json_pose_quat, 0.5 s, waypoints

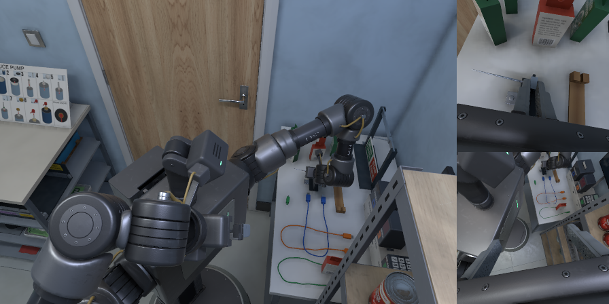R 237 -82 632, -9 54 -83, 84 49 23, 110. L 168 638 53, -34 56 -76, 86 52 0, 10. Base. Camera 446 -288 1160, -43 52 -74, 76 64 0
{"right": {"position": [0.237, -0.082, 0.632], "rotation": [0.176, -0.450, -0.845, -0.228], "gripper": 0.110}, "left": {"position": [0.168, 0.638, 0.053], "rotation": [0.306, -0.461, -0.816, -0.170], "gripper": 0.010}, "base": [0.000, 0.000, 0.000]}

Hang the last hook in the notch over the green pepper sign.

{"right": {"position": [0.236, -0.083, 0.632]}, "left": {"position": [0.191, 0.714, 0.189], "rotation": [0.303, -0.461, -0.816, -0.171], "gripper": 0.007}}
